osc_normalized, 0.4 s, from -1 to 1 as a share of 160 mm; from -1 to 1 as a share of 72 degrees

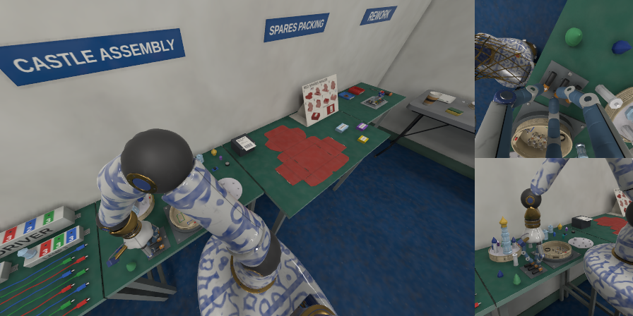R 339 282 68, 0 0 -100, 100 0 0, 19, tips 0 -26 147, 11 7 148, -11 7 148. Base. Camera 6 106 740, 56 -39 -73, -57 -82 0

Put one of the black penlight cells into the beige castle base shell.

[0.001, -0.004, -0.026, 0.000, 0.000, 0.000, 0.79, 0.000, 0.000, 0.000, 0.000, 0.000, 0.000, 0.000, 0.000, 0.000, 0.000, 0.000, 0.000]
